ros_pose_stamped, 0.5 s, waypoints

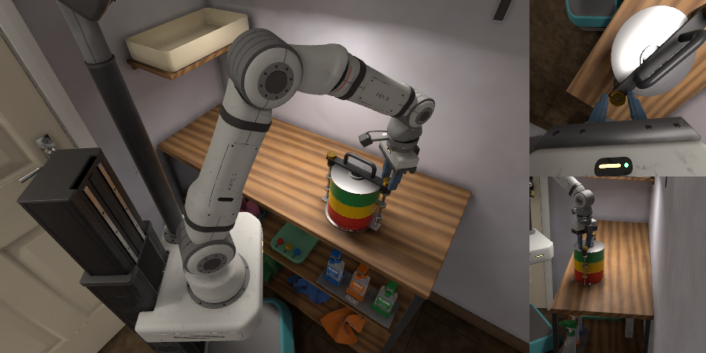R 526 193 217, 0 0 -100, -10 99 0, 35. Base. Camera 236 -379 810, -5 72 -70, 100 0 -7
pose: {position: {x: 0.5259, y: 0.1926, z: 0.2175}, orientation: {x: -0.052, y: 0.999, z: 0.002, w: 0.002}}
gripper: {position: 0.0350}
base: {forward: 0.0000, left: 0.0000, turn_left: 0.000}

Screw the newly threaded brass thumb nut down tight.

pose: {position: {x: 0.5257, y: 0.1923, z: 0.2174}, orientation: {x: -0.049, y: 0.999, z: 0.003, w: 0.002}}
gripper: {position: 0.0130}
